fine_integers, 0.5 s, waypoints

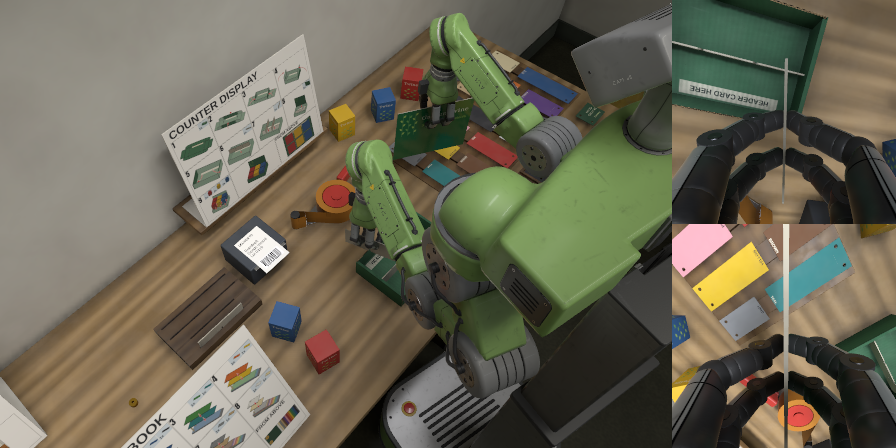R 541 -153 230, 0 0 -100, -96 29 0, 0, tips 18 -4 146, 18 7 145, -18 6 146, -18 -5 146. L 389 138 133, -13 3 -99, -46 88 9, 0, tips 18 6 145, 18 -5 146, -18 -5 146, -18 7 145. Base. Camera -158 577 1272, 46 -29 -84, -55 -84 -1
54094,-15280,23033,-18763,25171,-68,0,1839,-433,14612,1842,714,14542,-1842,647,14602,-1842,-524,14576,38898,13843,13312,7231,-29317,-957,0,1838,630,14531,1842,-529,14585,-1842,-509,14559,-1842,654,14536,0,0,0

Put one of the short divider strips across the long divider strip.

54096,-15302,23043,-18761,25170,-79,4,1837,1759,13292,1842,-2372,12463,-1842,-2251,12892,-1842,2198,12951,36347,2873,12097,4111,-30962,-135,0,1837,-1344,13319,1842,2404,12664,-1842,2288,12760,-1842,-2144,12844,1,-9,-4
